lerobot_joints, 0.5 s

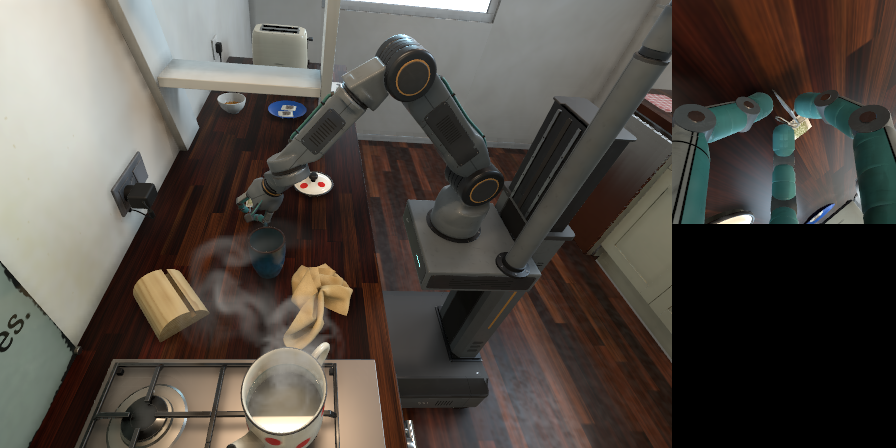R joints -11 38 103 -66 34 103, 656 11 934, 43 -34 -84, 50 -69 53, 20, tips 0 -18 147, 16 9 146, -16 9 146. Torso joints 511. Camera 508 759 1604, -9 -72 -69, -100 4 9
{"j1.pos": -11.1, "j2.pos": 37.7, "j3.pos": 102.6, "j4.pos": -66.1, "j5.pos": 34.1, "j6.pos": 102.7, "grip.pos": 14, "thumb_x.pos": 0.0, "thumb_y.pos": -18.4, "thumb_z.pos": 146.6, "index_x.pos": 15.7, "index_y.pos": 8.7, "index_z.pos": 146.1, "middle_x.pos": -15.6, "middle_y.pos": 8.8, "middle_z.pos": 146.1, "t1.pos": 510.9}

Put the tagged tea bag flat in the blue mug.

{"j1.pos": -11.0, "j2.pos": 37.7, "j3.pos": 102.5, "j4.pos": -66.1, "j5.pos": 34.0, "j6.pos": 102.5, "grip.pos": 8, "thumb_x.pos": 0.0, "thumb_y.pos": -13.4, "thumb_z.pos": 146.6, "index_x.pos": 11.5, "index_y.pos": 6.6, "index_z.pos": 146.4, "middle_x.pos": -11.5, "middle_y.pos": 6.7, "middle_z.pos": 146.4, "t1.pos": 510.9}
